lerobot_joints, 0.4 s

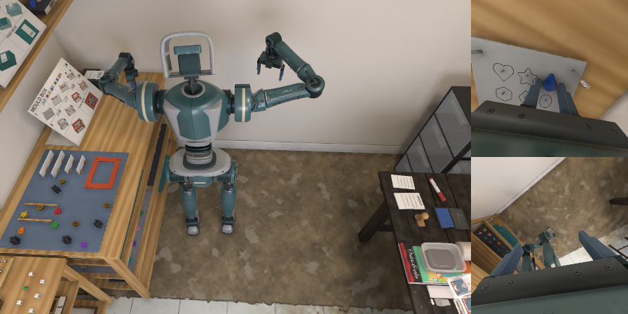R joints 147 80 -125 121 -71 103 -117, 331 -357 287, 1 1 -100, -39 -92 -1, 110. L joints 69 53 -78 59 -99 80 105, 535 459 29, 0 1 -100, 99 16 0, 33. Torso joints 389. Base. Camera -1009 -187 1402, 59 0 -81, 1 -100 0
{"right_j1.pos": 147.2, "right_j2.pos": 80.3, "right_j3.pos": -124.8, "right_j4.pos": 121.3, "right_j5.pos": -71.2, "right_j6.pos": 103.4, "right_j7.pos": -116.6, "right_grip.pos": 100, "left_j1.pos": 68.9, "left_j2.pos": 52.9, "left_j3.pos": -77.8, "left_j4.pos": 58.9, "left_j5.pos": -99.2, "left_j6.pos": 79.7, "left_j7.pos": 104.8, "left_grip.pos": 30, "t1.pos": 388.9, "forward.pos": 0.0, "left.pos": 0.0, "turn_left.pos": 0.0}

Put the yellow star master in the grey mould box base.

{"right_j1.pos": 147.2, "right_j2.pos": 80.3, "right_j3.pos": -124.8, "right_j4.pos": 121.3, "right_j5.pos": -71.2, "right_j6.pos": 103.4, "right_j7.pos": -116.6, "right_grip.pos": 100, "left_j1.pos": 74.0, "left_j2.pos": 56.0, "left_j3.pos": -76.3, "left_j4.pos": 63.8, "left_j5.pos": -98.7, "left_j6.pos": 86.6, "left_j7.pos": 106.5, "left_grip.pos": 30, "t1.pos": 388.9, "forward.pos": -0.2, "left.pos": 0.0, "turn_left.pos": 0.0}
